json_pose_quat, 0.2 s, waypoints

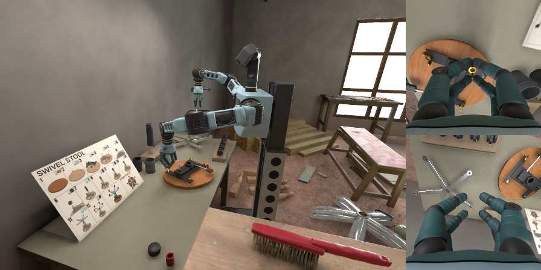R 375 -289 390, 0 0 -100, 0 100 0, 20, tips 19 -18 131, 19 18 131, -19 18 131, -19 -18 131. L 494 152 126, -1 1 -100, 99 -14 -1, 0, tips 18 5 131, 19 -9 131, -19 -9 131, -19 6 131. Base. Camera 227 1143 670, 7 -94 -34, -100 -8 2
{"right": {"position": [0.375, -0.289, 0.390], "rotation": [0.001, 0.000, -1.000, 0.000], "gripper": 0.020, "thumb": [0.019, -0.018, 0.131], "index": [0.019, 0.018, 0.131], "middle": [-0.019, 0.018, 0.131], "ring": [-0.019, -0.018, 0.131]}, "left": {"position": [0.494, 0.152, 0.126], "rotation": [0.005, -0.755, -0.655, 0.001], "gripper": 0.000, "thumb": [0.018, 0.005, 0.131], "index": [0.019, -0.009, 0.131], "middle": [-0.019, -0.009, 0.131], "ring": [-0.019, 0.006, 0.131]}, "base": [0.000, 0.000, 0.000]}

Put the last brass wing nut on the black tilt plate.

{"right": {"rotation": [0.001, 0.000, -1.000, -0.001]}, "left": {"position": [0.514, 0.087, 0.116], "rotation": [0.001, -0.635, -0.772, 0.000], "thumb": [0.018, -0.005, 0.126], "index": [0.019, 0.007, 0.123], "middle": [-0.019, 0.006, 0.123], "ring": [-0.019, -0.009, 0.123]}, "base": [0.000, -0.001, -0.001]}
